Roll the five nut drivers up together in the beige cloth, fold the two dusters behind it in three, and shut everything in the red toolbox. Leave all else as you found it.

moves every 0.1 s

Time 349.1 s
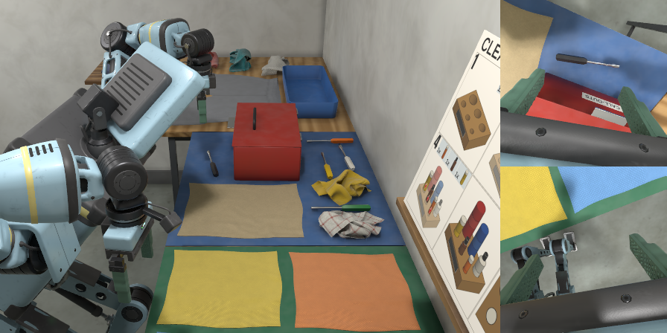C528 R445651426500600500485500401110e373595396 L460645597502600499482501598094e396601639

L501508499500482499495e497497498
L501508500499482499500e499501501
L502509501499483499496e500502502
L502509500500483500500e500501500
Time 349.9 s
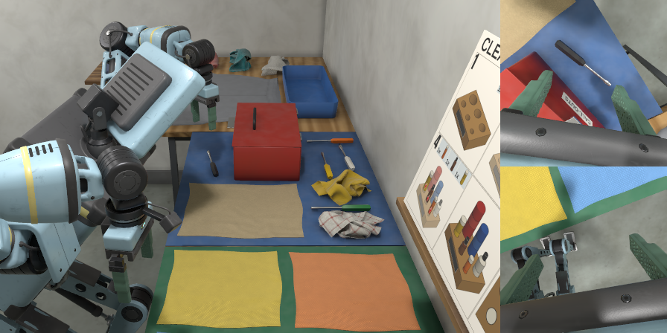C528 R445651426500600500485500401110e373595396 L462652597504600499434504575076e395601639

L502508500500483499495e501501501
L502508500499483500500e501500500
L502509500499482500496e501501501
L502509500500482499500
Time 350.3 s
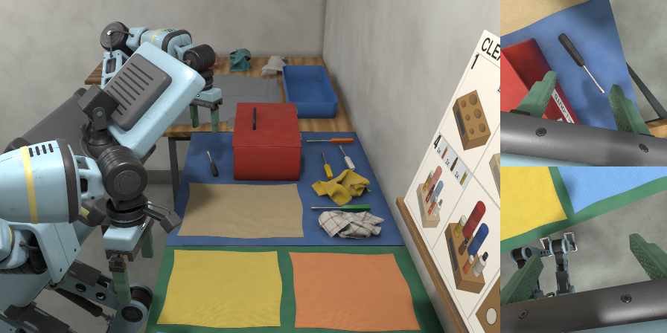C528 R445651426500600500485500401110e373595396 L463656597505600499419504559067e396601639

L502509500500483499495e501501501
L501509500499483500500e502501501
L502510500499483500496e502502502
L502510500499482499500e502500500
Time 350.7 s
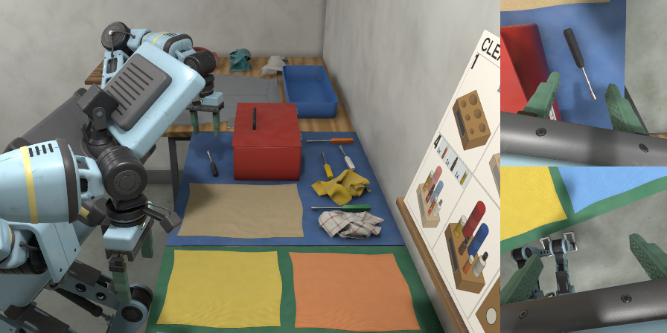C528 R445651426500600500485500401110e373595396 L463660597506600499407505536058e396601639

L503511499499482499496e503501501
L503512500500483499500e503499500
L503514500499483500496e504501501
L504515500499483500500e505501501
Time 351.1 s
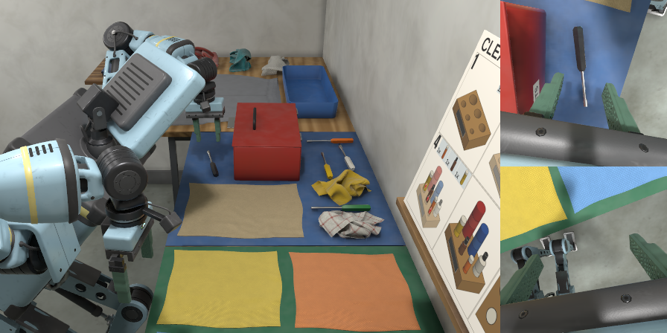C528 R445651426500600500485500401110e373595396 L465665597507600500401507510050e398601639

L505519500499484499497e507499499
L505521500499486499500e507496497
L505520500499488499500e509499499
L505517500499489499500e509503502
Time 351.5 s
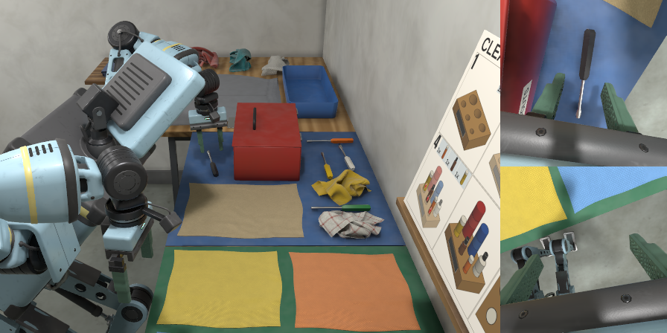C528 R445651426500600500485500401110e373595396 L467674597508600500401508486047e401600639

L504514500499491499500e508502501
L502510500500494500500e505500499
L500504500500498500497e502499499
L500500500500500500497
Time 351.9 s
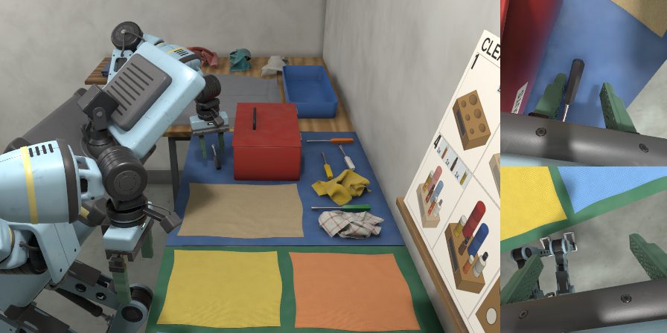C528 R445651426500600500485500401110e373595396 L468678597509600500403508479044e403601639

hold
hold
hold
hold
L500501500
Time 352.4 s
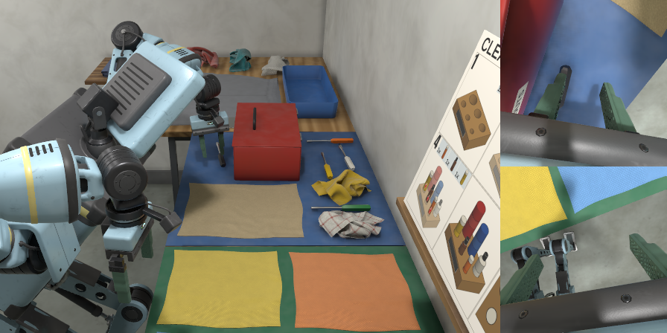C528 R445651426500600500485500401110e373595396 L468678597508600500403508479044e403600639

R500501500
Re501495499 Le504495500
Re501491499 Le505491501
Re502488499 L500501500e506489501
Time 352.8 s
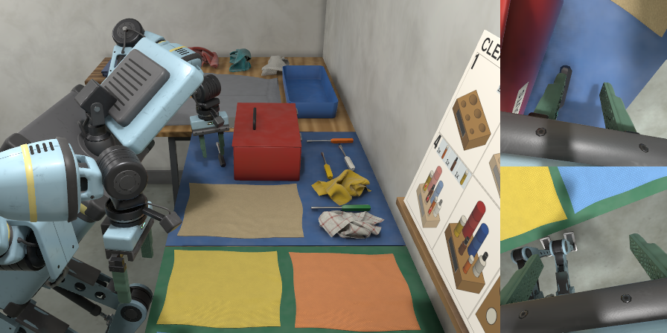C528 R445651426500600500485500401110e373593396 L468678597508600500403508479044e404598639

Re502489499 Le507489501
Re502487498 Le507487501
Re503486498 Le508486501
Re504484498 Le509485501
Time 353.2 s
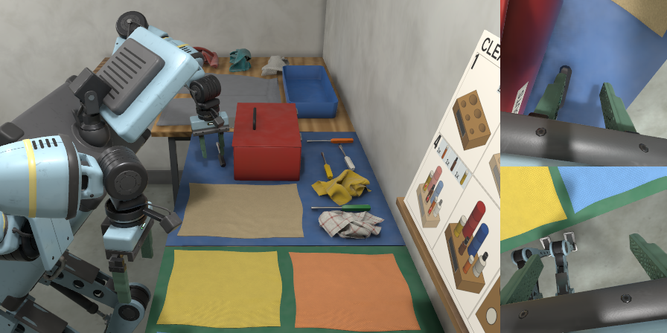C528 R445651426500600500485500401110e374587395 L468678597508600500403508479044e407593639

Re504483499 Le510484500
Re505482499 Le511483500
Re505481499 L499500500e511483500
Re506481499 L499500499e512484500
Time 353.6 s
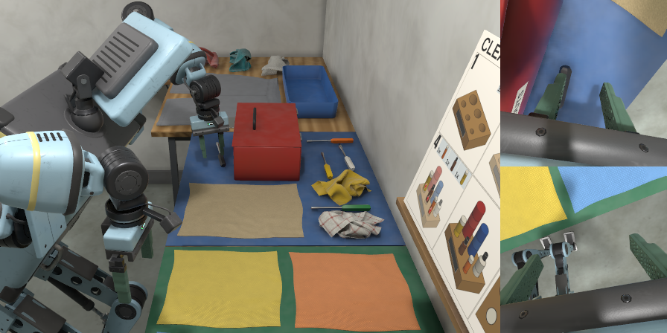C528 R445652426500600500485500401110e376579394 L468678597508600500403508479044e412586639

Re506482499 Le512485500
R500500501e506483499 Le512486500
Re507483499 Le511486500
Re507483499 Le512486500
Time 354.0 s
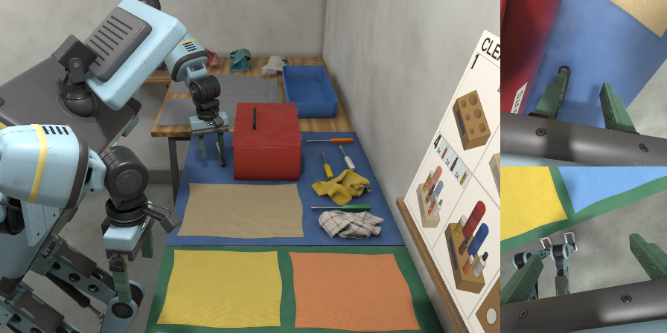C528 R445652426500600500485500401110e379572394 L468678597508600500402508479044e417580639

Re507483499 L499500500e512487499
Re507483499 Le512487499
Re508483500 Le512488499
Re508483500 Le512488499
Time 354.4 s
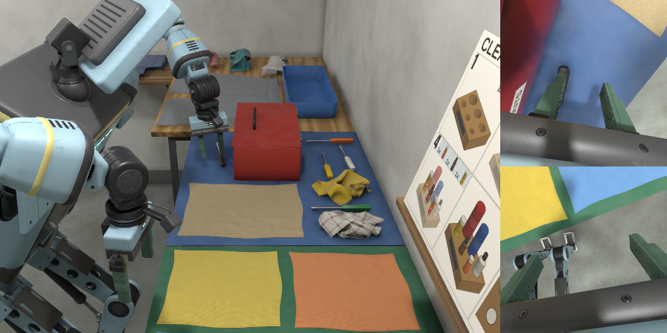C528 R445652426500600500485500401110e382564394 L468678597508600500402508480044e422574639

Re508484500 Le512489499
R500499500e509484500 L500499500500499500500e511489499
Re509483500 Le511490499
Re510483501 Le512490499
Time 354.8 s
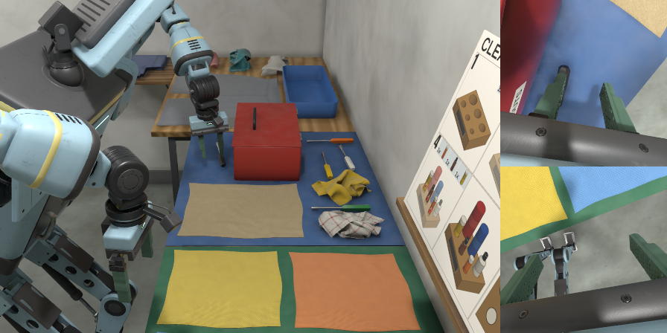C528 R445651426500600500485500401110e386557394 L468678597508600500403508479044e427570638

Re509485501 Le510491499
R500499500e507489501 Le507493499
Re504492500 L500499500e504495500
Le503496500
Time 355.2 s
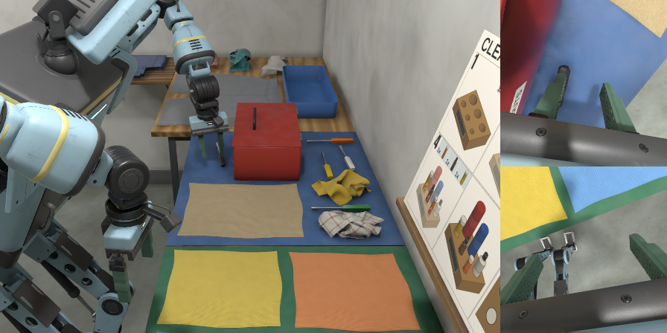C528 R445651426500600500485500401110e389552394 L468678597508600500403508479044e431567638

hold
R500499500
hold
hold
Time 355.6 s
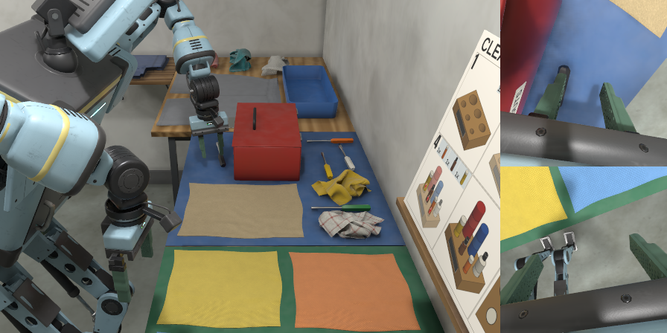C528 R445651426500600500485500401110e390551394 L468678596508600500403508479044e432567638

hold
L500501505501501496500
L500502510502501492497
L500502512502501489500
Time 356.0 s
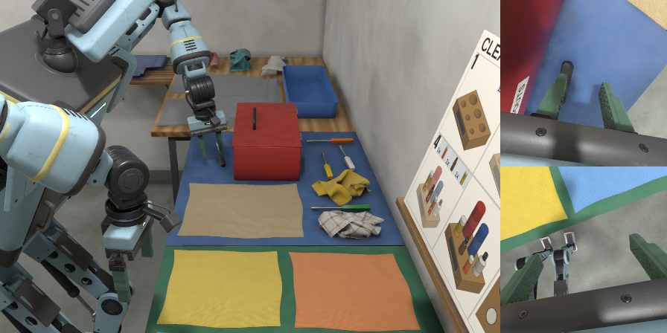C528 R445651426500600500485500401110e390551394 L468678599514599502403514480041e430567639

L500503513503501487500
L501503514503501487500
L502502514503501487496e481517519
L501502513503501488500e482516517
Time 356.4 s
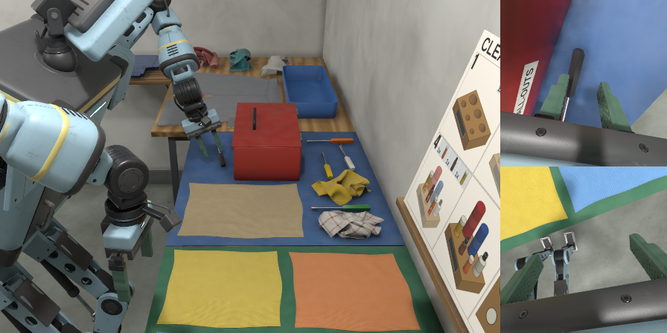C528 R445651426500600500485500401110e390551394 L469679605533594505407533482037e422573647

L501502511503500489500e484516514
L501502509503500491500
L501501507502501493500
hold
